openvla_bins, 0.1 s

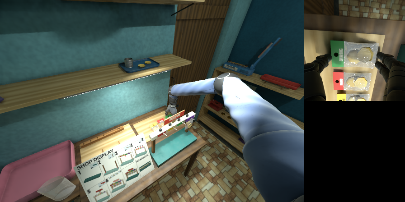R 200 189 1177, 2 80 60, 52 51 -69, 128, tips 0 -77 177, 15 74 178, -15 74 178. Base. Head -11 37. Camera 909, 0 -79 -61

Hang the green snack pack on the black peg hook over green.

129 114 118 133 126 131 189 128 128 128 128 128 128 128 128 128 128 128 128 128 128
